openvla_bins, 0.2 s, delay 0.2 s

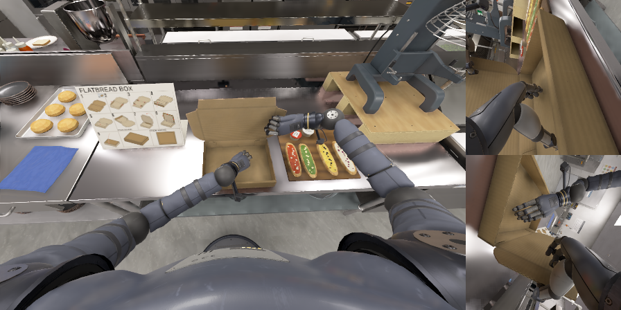R 165 -141 678, -49 -44 75, -81 55 -21, 31, tips 15 15 107, 16 78 107, 6 44 74, -10 41 66, -22 39 60. L 20 46 760, -25 1 97, -89 40 -23, 96, tips 15 13 123, 22 -108 123, 4 -106 126, -13 -107 121, -28 -104 102. Base. Head -4 57. Camera 676, 0 -55 -84

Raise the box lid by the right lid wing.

131 152 118 149 141 109 78 128 128 128 128 128 128 128 128 128 128 128 128 128 128 128 128 128 128 128 128 128 255 127 128 128 128 128 128 128 128 128 128 128 128 128 128 128 128 128 128 128 128
